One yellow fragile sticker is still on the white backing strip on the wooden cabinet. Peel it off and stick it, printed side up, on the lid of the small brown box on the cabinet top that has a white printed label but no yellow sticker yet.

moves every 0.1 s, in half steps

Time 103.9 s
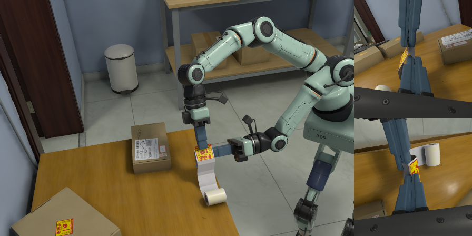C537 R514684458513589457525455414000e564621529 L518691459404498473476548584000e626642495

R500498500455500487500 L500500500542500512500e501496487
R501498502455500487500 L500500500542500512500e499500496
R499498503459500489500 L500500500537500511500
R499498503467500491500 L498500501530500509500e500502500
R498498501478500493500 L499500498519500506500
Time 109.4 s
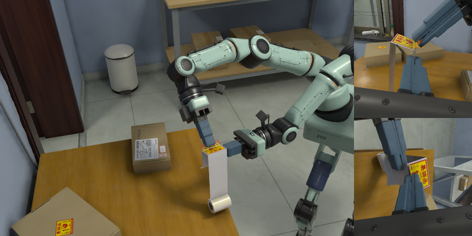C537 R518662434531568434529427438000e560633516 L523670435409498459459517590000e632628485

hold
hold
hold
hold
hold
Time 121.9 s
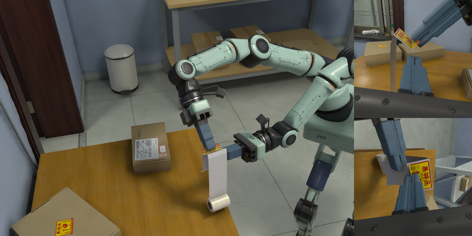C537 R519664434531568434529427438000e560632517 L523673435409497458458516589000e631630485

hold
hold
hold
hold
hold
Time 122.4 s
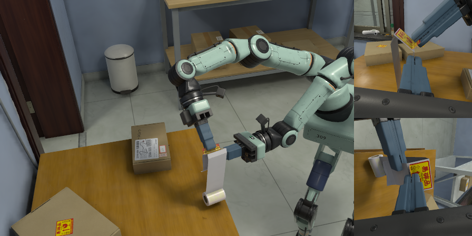C537 R519664434531568434529427438000e560632517 L523673435409497458458516589000e631630485

hold
hold
hold
R501496497 L499512503
R504496495 L500512500501500497500
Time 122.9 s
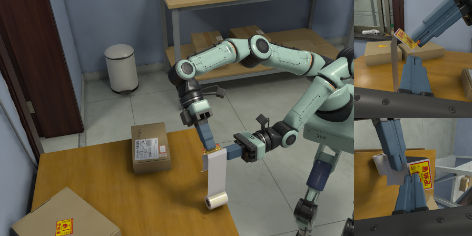C537 R519664434531568434529427438000e560632517 L523673435409497458458516589000e631630485

R505496489497500499500 L503512493499500498500
R507496486 L505512489
R509496482497500502500 L506512484500500500500e496508498
R511496478 L508514480500500500500e493512505
R514496474498502504500 L509516477498500501500e488522518
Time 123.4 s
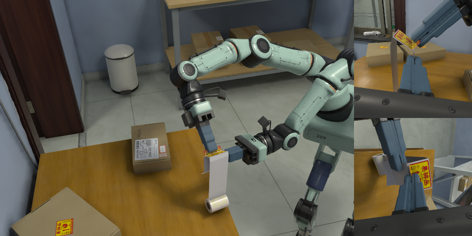C537 R520664431530568434531427439000e561632516 L524673432409495458458516589000e630631485

R514496471498502504500 L509516474498500501500e485532532
R515494468496500505500 L510514472499500503500e483538536
R515494468 L510514472499500503500e483540536
R515494468497500502500 L510512472e484540530
R515494468 L510512472500500500500e486538526
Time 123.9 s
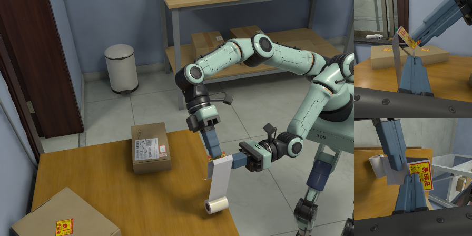C537 R522665425527569433534428439000e562630514 L526673426410491458457516589000e627637490

R513496469497500499500 L510514472e486542526
R512494472 L508514476e488546528
R509494474 L505512479e488546528
R509494477 L505514482e488546525
R508494483 L503512486e492538520
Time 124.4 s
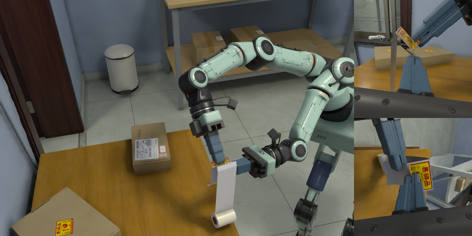C537 R524665420526569433534428439000e562632511 L527674421410490458457515589000e625645495

R505494487 L502512492e495528513
R503498493 Le496518508
R503500498
R502504499
R500508500 L498514501
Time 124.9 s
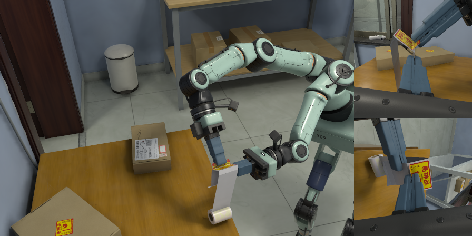C537 R524665419527569433534428440000e562632510 L528674420410490458457515589000e624649497

R501514502 L498516501
R499518503 L498518501
R499520503 L498520501
R499518503 L498520501
R501514502
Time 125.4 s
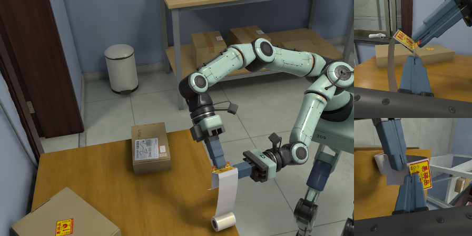C537 R524668419527568432534427440000e562633511 L528676420409491459458515589000e624650497

hold
hold
L498504501
R500504500
hold
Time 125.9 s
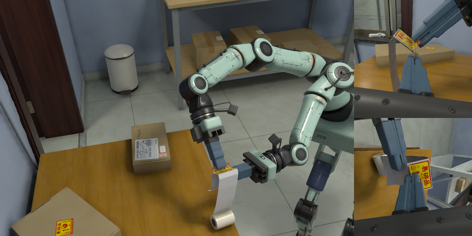C537 R524669419527568432534427440000e562633511 L528677420409491459458515589000e624651497

hold
hold
hold
hold
hold
hold
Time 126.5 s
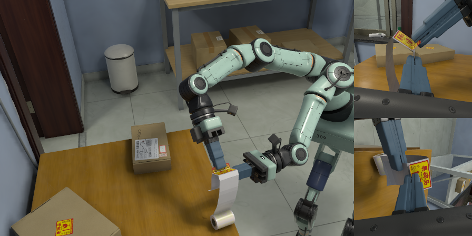C537 R524669419527568432534427440000e562633511 L528677420409491458458515589000e624651497

hold
hold
hold
hold
hold
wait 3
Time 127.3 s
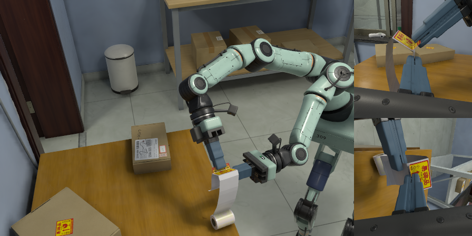C537 R524669419527568432534427440000e562633511 L528677420409491458458515589000e624651497

hold
hold
hold
hold
hold
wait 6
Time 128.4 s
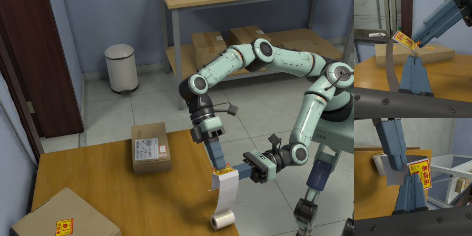C537 R524669419527568432534427440000e562633511 L528677420409491458458515589000e624651497

hold
hold
hold
hold
hold
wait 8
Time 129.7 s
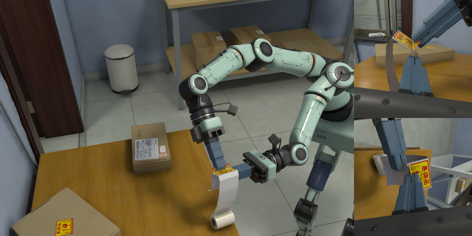C537 R524669419527568432534427440000e562633511 L528677420409491458458515589000e624651497

hold
hold
Le498512508
Le497522514
Le497534521
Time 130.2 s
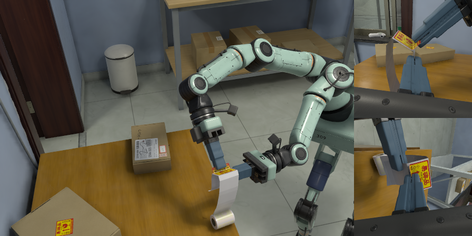C537 R524669419527568432534427440000e562633511 L528677420409491458458516589000e624652498

R501502502 L498502504
R501504504500502500500 L497504507
R498506508 L495506511
R497510514 L496510515499502498500
R495514521501504497500 L493514522
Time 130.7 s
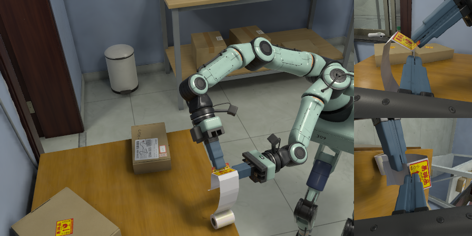C537 R524670420527568432534427440000e562633512 L527678421409491459458516589000e623656500

R494518526 L492518527499502496500
R493520532503504498500 L492520534499504496500
R491524537504504499500 L490522538
R489526541507506500500 L489526544499504496500
R489528544510506500500 L487526548499504496500e502500518
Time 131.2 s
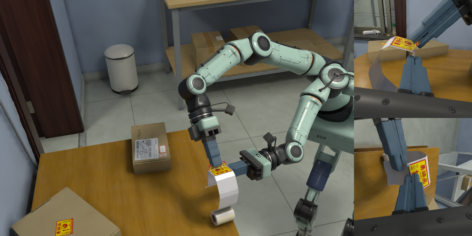C537 R522674426525570433532429438000e561630518 L526682427408493461460517590000e624657503

R488526547514508503500 L486528551499506496500e503490512
R487528548517508503500 L486526553499506496500e503482508
R488528549521508505500 L485526556499506496500e503480505
R487526552523508506500 L486526558499506496500e505478504
R487524552529508507500 L484524559499506496500e504478502
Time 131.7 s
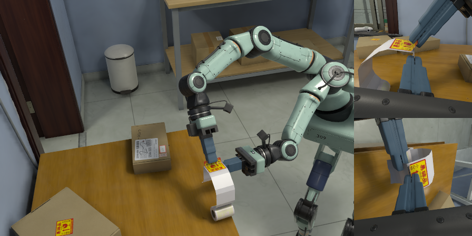C537 R520680437520579442530439427000e562626522 L523688438407495465464518592000e624655505

R487522552533508509500 L484520559499506496500e505484507
R488522549536508510500 L484518559498506494500e504484509
R488520549538508510500 L485518556498506494500e505484507
R488518549540508512500 L485514556498506494500e504480502
R488516547542506512500 L485512556499506496500e505478497
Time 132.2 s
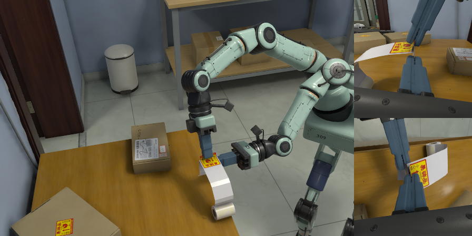C537 R517684447511592463530461413000e565623520 L521691449405498468468520593000e625651506

R489514544542506512500 L486508553499506496500e504482499
R489512541542506512500 L486508551499506496500e503484498
R490510538541506511500 L487504548e503486501
R491508533538506510500 L488504542501506497500e502486496
R492508527536504510500 L489504537499506498500e502488496
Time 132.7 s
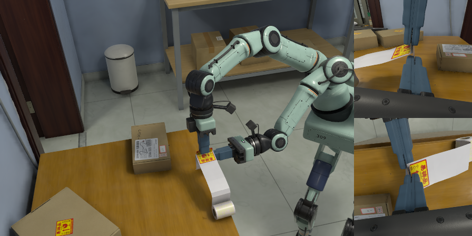C537 R515686455503599490529489405000e567623514 L519693457405500470471521593000e626648506

R494506523530504509500 L491502533499506498500e501490494
R495504518523502506500 L494500526
R496504512518502505500 L495498521
hold
L497498509
